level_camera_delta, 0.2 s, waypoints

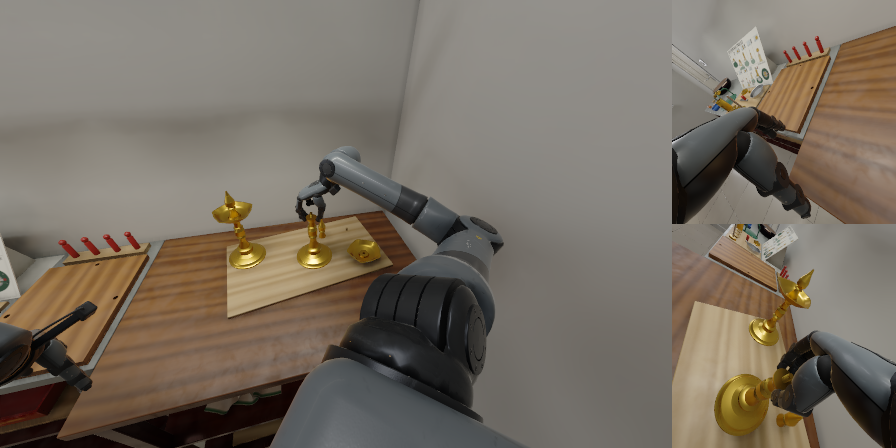R -78 429 591, 2 100 0, -96 2 27, 27, tips 17 26 123, 26 70 124, 6 69 124, -13 40 59. L -496 460 164, 0 100 0, 91 0 -42, 96, tips 17 13 122, 29 -106 123, 6 -107 125, -18 -107 121. Base. Head -65 38. Camera 620, 0 61 79, 100 0 0

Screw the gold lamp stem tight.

R498500500500555500485t503524493i499489497m500489496r500501498 L500500500 B500500500
